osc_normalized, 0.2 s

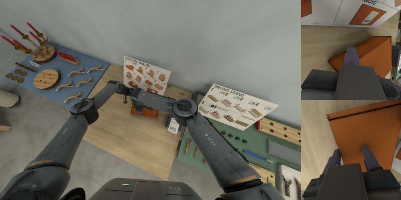R 439 92 96, 1 0 -100, 100 -8 1, 58. L 578 124 69, 8 -63 -77, -48 -71 52, 0. Base. Camera 216 3 920, 36 2 -93, 6 -100 0

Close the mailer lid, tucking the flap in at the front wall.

[-0.003, 0.000, -0.011, -0.002, 0.003, -0.006, -0.20, 0.000, 0.000, 0.000, 0.000, 0.000, 0.000, 1.00, 0.000, 0.000, 0.000]
